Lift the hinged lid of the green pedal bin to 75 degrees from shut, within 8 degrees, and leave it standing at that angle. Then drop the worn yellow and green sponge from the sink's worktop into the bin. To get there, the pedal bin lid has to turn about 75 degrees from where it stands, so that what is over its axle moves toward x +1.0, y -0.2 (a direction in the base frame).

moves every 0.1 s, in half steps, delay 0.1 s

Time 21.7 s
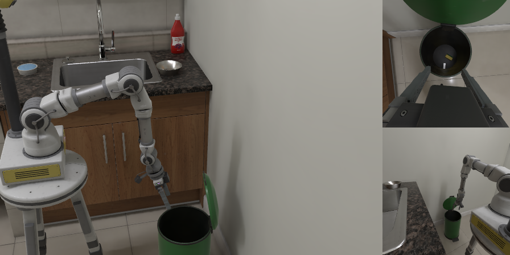C530 R477798608530595502508500400080e445653602

done
